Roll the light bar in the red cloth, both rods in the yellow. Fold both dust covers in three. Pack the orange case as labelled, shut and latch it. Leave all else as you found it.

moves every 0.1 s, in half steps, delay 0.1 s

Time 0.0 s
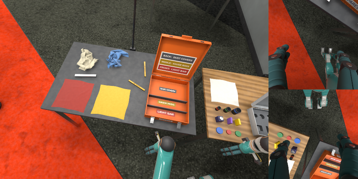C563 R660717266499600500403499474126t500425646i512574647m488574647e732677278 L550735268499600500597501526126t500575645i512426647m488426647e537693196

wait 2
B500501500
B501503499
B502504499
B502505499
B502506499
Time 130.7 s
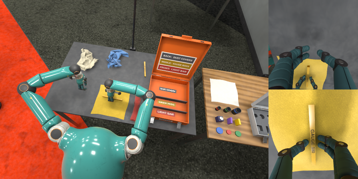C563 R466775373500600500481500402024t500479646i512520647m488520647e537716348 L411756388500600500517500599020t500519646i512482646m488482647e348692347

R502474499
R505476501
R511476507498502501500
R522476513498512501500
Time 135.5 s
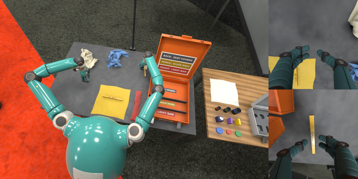C563 R541766447504597523400503501030t500476646i512523647m488523647e553716360 L414756406500600500518500598020t500519646i512482646m488482647e351692366

hold
hold
hold
R500510504
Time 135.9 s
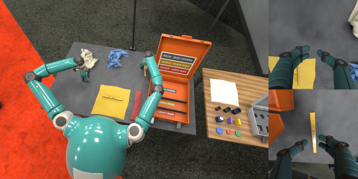C563 R541766448504597524400504502030t500476646i512523647m488523647e552716361 L414756406500600500518500598020t500519646i512482646m488482647e351692366

R500520507499500503500
R499524510498498504500
R499522510498498504500
R499522510498498504500
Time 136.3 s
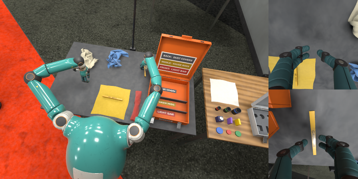C563 R541770450502597523400502501030t500476646i512523647m488523647e550718362 L414756406500600500518500598020t500519646i512482646m488482647e351692366

R501522509
R500514504
hold
R500500500
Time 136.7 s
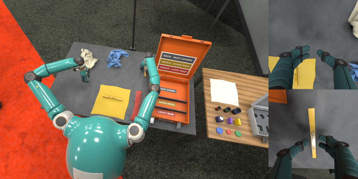C563 R541773451501598522400501501030t500476646i512523647m488523647e547721364 L414756406500600500518500598020t500519646i512482646m488482647e351692366

hold
hold
R501504502
R501508502498500501500
R499512503
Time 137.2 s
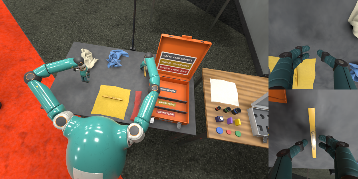C563 R541774451501598522400501501030t500476646i512523647m488523647e547721364 L414756406500600500518500598020t500519646i512482646m488482647e351692366

R499512503
R501512502501500502500
R501510502
R501510502
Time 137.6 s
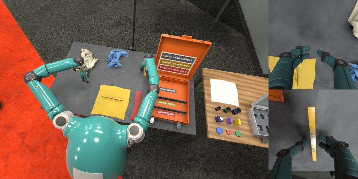C563 R541776451500598521400500501030t500476646i512523647m488523647e546722364 L414756406500600500518500598020t500519646i512482646m488482647e351692366

hold
R500500500i500501500
hold
Ri500502500
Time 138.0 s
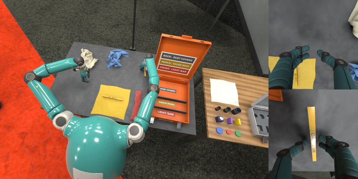C563 R541777452500598521400499501029t500476646i512522646m488523647e546723364 L414756406500600500518500598020t500519646i512482646m488482647e351692366

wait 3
Rt500505499i500497500m500497500
Rt500506499i500496500m500495500
Rt500506500m500495500
Rt500505500i500496500m500495500
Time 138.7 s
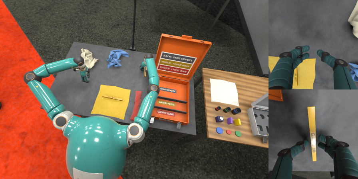C563 R541777452500598522400500501023t500480645i512521646m488520647e546723364 L414756406500600500518500598020t500519646i512482646m488482647e351692366

Rt500504500i500496500m500495500
Rt500505500i500496500m500495500
Rt500505500i500496500m500495500
Rt500499500i500496500m500499500
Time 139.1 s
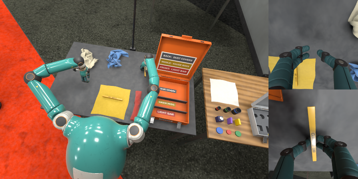C563 R541777452500598522400500501014t500485646i512517646m488515647e546722364 L414756406500600500518500598020t500519646i512482646m488482647e351692366

Rt500499500i500496501
Ri500499500m500500499
Rt500510496i500496498m500493497
R502502499t500519492i500490495m500486495
Rt500525487i500484492m500481492
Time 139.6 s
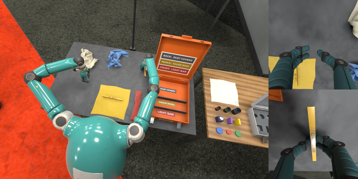C563 R541777452500598522400500501011t500486645i512514646m488514646e546722364 L414756406500600500518500598020t500519646i512482646m488482647e351692366

Rt500523488i500484493m500481492
Rt500522489
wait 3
R499490498
R496480498
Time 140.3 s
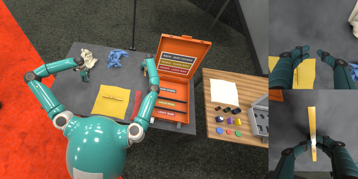C563 R541777451500598522400499501009t500487645i512514646m488514646e547722364 L414756406500600500518500598020t500519646i512482646m488482647e351692366

R496474498
R495474496
R493472492499502498500 L501500497
R487472489499500498500 L500500496
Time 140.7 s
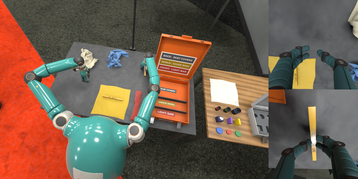C563 R541773451500598521400500501009t500487645i512514646m488514646e547721364 L414756406500600500518500598020t500519646i512482646m488482647e351692366

R476474484502490499500 L499498494
R468476477502480499500 L499498494500498500500
R461478470500476500500 L499500491
R454478470498476501500 L498500489
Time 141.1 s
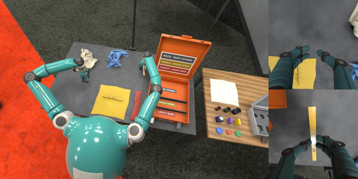C563 R536768447499598522400501494009t500487645i512514646m488514646e551718362 L414755405500600500517500599020t500519646i512482646m488482647e350692365

R453478468500476500500 L498500489
R452476466500476500500 L498500489
R452480463500476500500 L498500489
R452482463501474502500e514488492 L498500489
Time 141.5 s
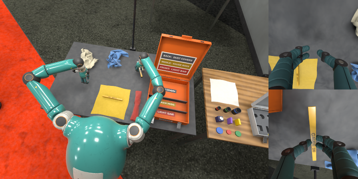C563 R526763440496598521403501476009t500488645i512514646m488514646e555716359 L414756403500600500517500599020t500519646i512482646m488482647e349692364

R452488459498472501500e514492489 L499500491
R451494455498468501500e514492489 L499500494
R451502450500466500500 L499500494
R450498448501466502500 L499498494
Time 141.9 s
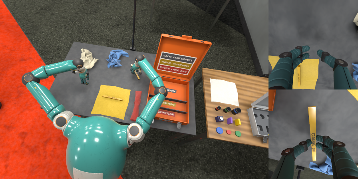C563 R515761431491598519410501457009t500488645i512514646m488514646e559715357 L413756401500600500517500599020t500519646i512482646m488482647e348692364

R451504446498466501500 L498502492
R450502448500464500500 L499500494
R451504450500464500500 L500498496
R452504447498466501500 L499498494
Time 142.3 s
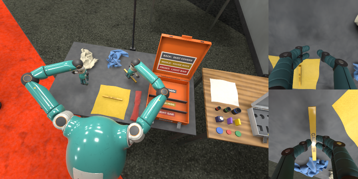C563 R504762420487598517424501435009t500488645i512514646m488514646e561715355 L413756400500600500517500599020t500519646i512482646m488482647e348692363

R452502447498466501500 L499500494
R450502448500466500500 L499500494
R450502448500466500500e495496503 L499500494
R450502448500466500500 L499500494
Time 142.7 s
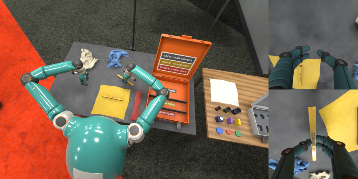C563 R493763409483598513443501418009t500488645i512514646m488514646e561717355 L413756399500600500517500599020t500519646i512482646m488482647e347692363

R450502448498466501500 L499500494
R450504448498466501500 L499502494
R452504452500466500500 L501500495
R457506456500466500500 L501500495
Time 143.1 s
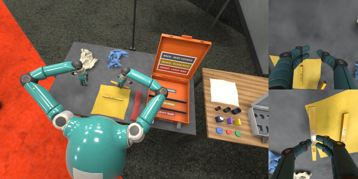C563 R481764396480598507469501405009t500488645i512514646m488514646e558717357 L412756397500600500517500599020t500519646i512482646m488482647e346692362

R466510462498478501500 L501500495
R471514468 L501500495
R476518472 L501498495
R479520477e491500505 L502498496
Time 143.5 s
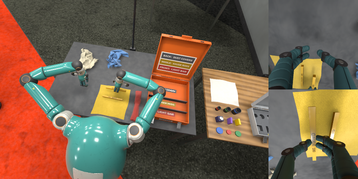C563 R474766389479598504481500402009t500488645i512514646m488514646e556719359 L413756396500600500517500599020t500519646i512482646m488482647e346692362

R480518479e491500505 L502500496
R483516480 L502500496
R490510487 L501500497
hold
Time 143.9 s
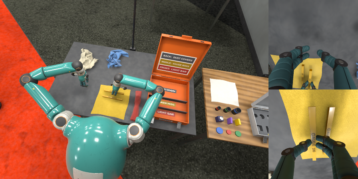C563 R470770384479598504481500402009t500488645i512514646m488514646e554720360 L413755395500600500517500599020t500519646i512482646m488482647e346692362

hold
R500506500
R500512500
R501514497502500499500
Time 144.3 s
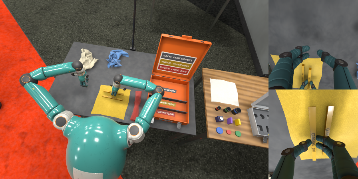C563 R470772384479598504481500402009t500488645i512514646m488514646e554720360 L413756395500600500517500599020t500519646i512482646m488482647e346692362

R502512499
R500508500
Rt500521490i500483493m500480491
hold
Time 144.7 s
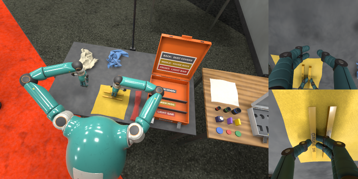C563 R470775383479598505481501402009t500488645i512514646m488514646e554722360 L413756395500600500517500599020t500519646i512482646m488482647e346692362

hold
R500500500
R500504500
R502506499499500503500
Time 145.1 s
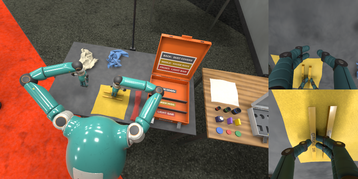C563 R470775384479598505481501402009t500487645i512514646m488513646e554722360 L413756395500600500517500599020t500519646i512482646m488482647e346692362

R502508499
R500508500
R500508500
R500504500
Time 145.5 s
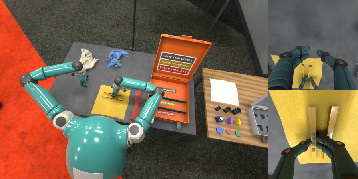C563 R470777383478597504481500402009t500487645i512514646m488513646e555724360 L413756395500600500517500599020t500519646i512482646m488482647e346692362

R500498500
hold
hold
hold
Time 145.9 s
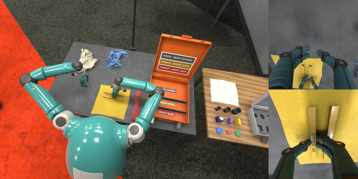C563 R470777383478597504481500402009t500487645i512514646m488513646e555724360 L413756395500600500517500599020t500519646i512482646m488482647e346692362

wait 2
R500500500t500514494i500489496m500487495
Rt500503499i500497499m500497499
Rt500499500i500501500m500501500
Rt500498500i500502500m500502500
Rt500497500i500504500m500504500
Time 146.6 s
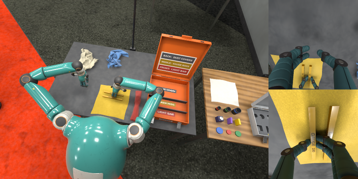C563 R470777384478597504481500402013t500485646i512515646m488514647e555723360 L413756395500600500517500599020t500519646i512482646m488482647e346692362

hold
Rt500498499i500502500
Rt500498500
Rt500498500
hold
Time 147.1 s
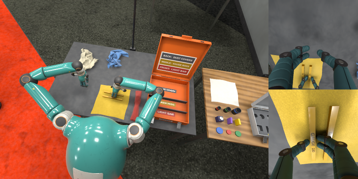C563 R470777383478597504481500402019t500481645i512518646m488518647e555724360 L413756395500600500517500599020t500519646i512482646m488482647e346692362

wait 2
R499490498
R499480498
R500476500499500498500
R500478500
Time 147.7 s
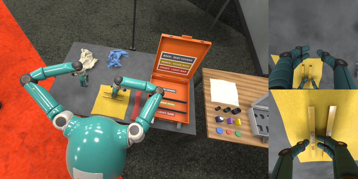C563 R470774383478598504481500402020t500481646i512518646m488518647e555722360 L413756395500600500517500599020t500519646i512482646m488482647e346692362

R498486501i500501500m500501500
hold
hold
hold
R497498495499500494500t500491500i500508500m500508500
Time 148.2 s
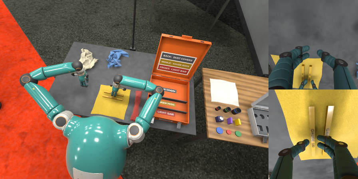C563 R470772383479598504481500402021t500481646i512519646m488519647e554721360 L413756395500600500517500599020t500519646i512482646m488482647e346692362

R494498490498500489500t500483500i500517500m500517500
R493498488498500485500t500476500i500524501m500524500
R494498490498500485500i500519500
R494496490498500485500
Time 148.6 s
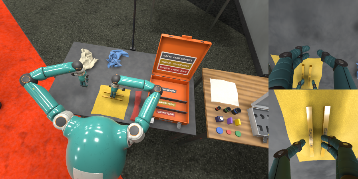C563 R469771382486599503481500402050t500466646i512533647m488533647e550719362 L413756395500600500517500599020t500519646i512482646m488482647e346692362

R494496490498500485500
R493496488498500485500
R493498488497500488500
R496498493498500492500
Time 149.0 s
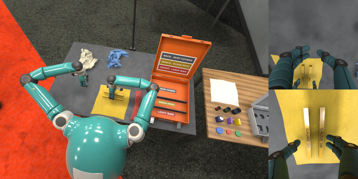C563 R468771379498600501481501402071t500455646i512544646m488543647e542716365 L413756395500600500517500599020t500519646i512482646m488482647e346692362

hold
hold
hold
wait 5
R500504500
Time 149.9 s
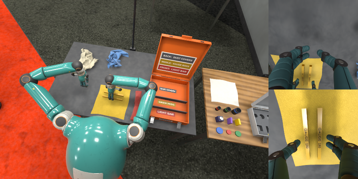C563 R467770378500600500481500402071t500455646i512544646m488543647e541715366 L413756395500600500517500599020t500519646i512482646m488482647e346692362

R500508500
R498512501
R498512501
R500512500
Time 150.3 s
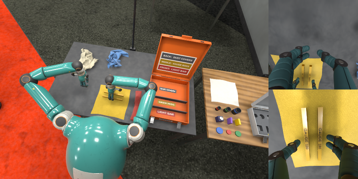C563 R467772379500600500481500402071t500455646i512544646m488544647e541716366 L413756395500600500517500599020t500519646i512482646m488482647e346692362

R500512500
R500512500
R500510500
R500510500
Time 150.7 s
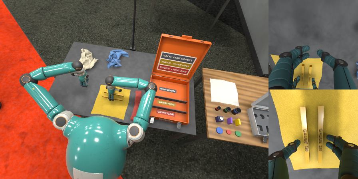C563 R467775379500600500481500402071t500455646i512544646m488544647e541718366 L413756395500600500517500599020t500519646i512482646m488482647e346692362

R498512501
R498512501
hold
hold
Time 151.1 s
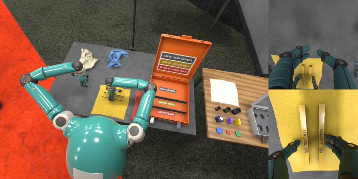C563 R467777379500600500481500402071t500455646i512544646m488544647e541719366 L413756395500600500517500599020t500519646i512482646m488482647e346692362

Rt500501500i500499500m500499500
Rt500509500i500491500m500491500
Rt500512500i500488500m500488500
Rt500512500i500488500m500488500
Rt500512500i500488500m500488500
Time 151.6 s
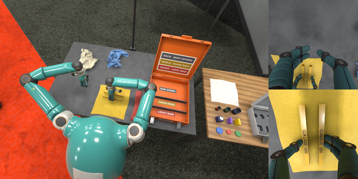C563 R467777379500600500481500402052t500465646i512534647m488534647e541719366 L413756395500600500517500599020t500519646i512482646m488482647e346692362

Rt500501500i500500499m500500499
Rt500503498i500499499m500499499
Rt500506498i500498499m500497499
Rt500515496i500488498m500487498
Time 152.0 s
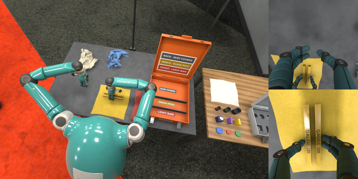C563 R467777379500600500481500402044t500470645i512531646m488531646e541719366 L413756395500600500517500599020t500519646i512482646m488482647e346692362

Rm500488498
Rt500510498i500490499m500490498
Rt500507499i500492499m500492499
Rt500508499
Rt500509498i500492499m500492499
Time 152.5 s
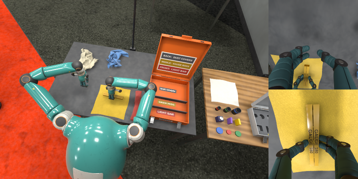C563 R467777379500600500481500402025t500479644i512522646m488522646e541719366 L413756395500600500517500599020t500519646i512482646m488482647e346692362

Rt500510497i500492498m500492498
Ri500491498m500491498
Rt500510497
hold
hold
hold
hold
hold
hold
hold
hold
hold
hold
hold
hold
hold
hold
hold
hold
hold
hold
Ri500491497
hold
hold
hold
hold
hold
hold
hold
hold
hold
hold
hold
hold
hold
hold
hold
Rt500510497i500491497
hold
hold
hold
Rm500492498
hold
hold
hold
hold
hold
hold
hold
hold
hold
hold
hold
hold
hold
hold
hold
hold
Ri500490497
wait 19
Rt500507498i500493497m500494498
Rt500502499i500497499m500498499
Rt500499500i500501500m500501500
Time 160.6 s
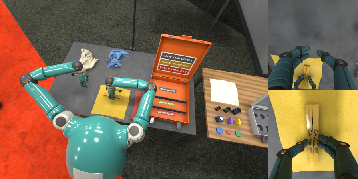C563 R467777379500600500481500402026t500479645i512521645m488521646e541719366 L413756395500600500517500599020t500519646i512482646m488482647e346692362

Rt500498500i500502500m500502500
Rt500497500i500504500m500504500
hold
Ri500501500
Rt500498500i500501500m500502500
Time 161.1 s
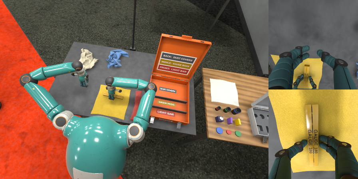C563 R467777379500600500481500402033t500475645i512525646m488525646e541719366 L413756395500600500517500599020t500519646i512482646m488482647e346692362

Ri500501501
Rt500498501
Ri500501501
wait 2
R502486499 L515504502
R503474501m500501500 L531510505500502500500
R508472505 L541514506500504500500
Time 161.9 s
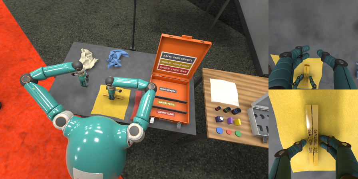C563 R467776379500600500481500402037t500472646i512527647m488526646e541719366 L414756395500600500517500599020t500519646i512482646m488482647e347692362

R510476508e509480495 L542516507
R518484515 L546518507
R526492519 L551522507
R533500524498500501500 L555524506
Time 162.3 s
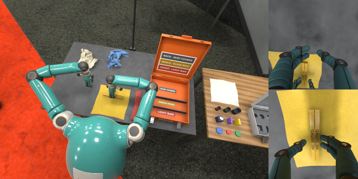C563 R470771381500600500481500402037t500472646i512527647m488527646e544715364 L425760397500600500519500598020t500519646i512482646m488482647e357691370

R537504527 L558526507
R540506527 L556526508e553498529
R538504528 L556526508
R538504528 L556526508
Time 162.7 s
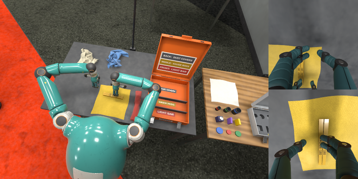C563 R478771387500600500481500402037t500472646i512527647m488527646e550716362 L437765399500600500519500598020t500519646i512482646m488482647e368691377

R538506528 L558528507
R538504528 L558528507
R536504525 L552524506
R524502516 L533516504
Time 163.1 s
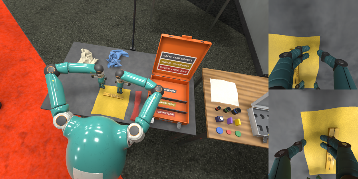C563 R485772392500600500481500402037t500472646i512527647m488527646e553717360 L448771400500600500519500598020t500519646i512482646m488482647e377693381

hold
hold
hold
R500504500t500504500i500496500m500497500 L500502500
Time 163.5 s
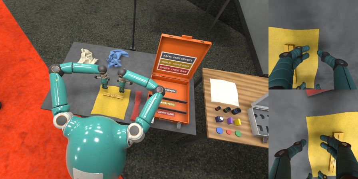C563 R488773394500600500481500402037t500472646i512527647m488527646e555718359 L452773400500600500519500598020t500519646i512482646m488482647e381695383

R500506500t500505500i500495500m500490500 L500504500
R497506499t500505500i500495500 L500506500
R497506499t500505500i500495500m500496500 L498506501
R500508500t500502500i500498500 L498506501500502500500
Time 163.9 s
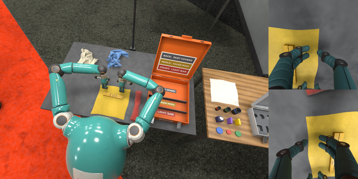C563 R488773394500600500481500402028t500477646i512522647m488520646e555718359 L452773400500600500519500598020t500519646i512482646m488482647e381695383

R500506500t500504499i500497499m500498500 L500506500
Rt500502500i500497500m500498500 L500504500
Rt500504499i500497499
Rt500508497i500494498m500494498
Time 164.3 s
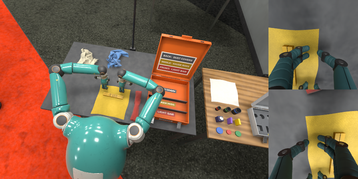C563 R488775394500600500481500402021t500481645i512519646m488518646e555719360 L452774401500600500520500598020t500519646i512482646m488482647e381696383

Rt500501500i500499500m500499500
Rt500498501i500501501m500501501
hold
R500502500
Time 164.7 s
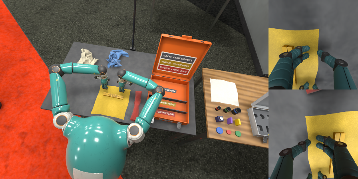C563 R488775394500600500481500402015t500484644i512516646m488516646e555719360 L452774401500600500520500598020t500519646i512482646m488482647e381696383

R500504500 L500502500
R501506497 L501506497
R500508496 L500508496500498500500
R501508497 L500508496
